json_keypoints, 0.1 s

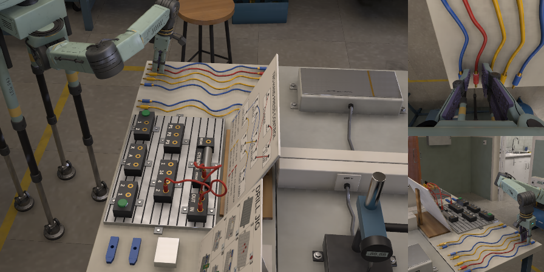R 465 292 24, -13 -14 -98, 57 -82 5, 24. Base. Camera 1672 -865 1199, -48 56 -68, 77 64 -2
{"arm": {"points": [480.4, 309.2, 141.4, 452.7, 310.1, 22.6, 477.6, 274.0, 24.7]}, "base": [0.0, 0.0, 0.000]}

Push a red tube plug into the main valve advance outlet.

{"arm": {"points": [480.1, 308.7, 138.0, 452.5, 309.8, 19.2, 477.4, 273.7, 21.2]}, "base": [0.1, -0.2, 0.000]}
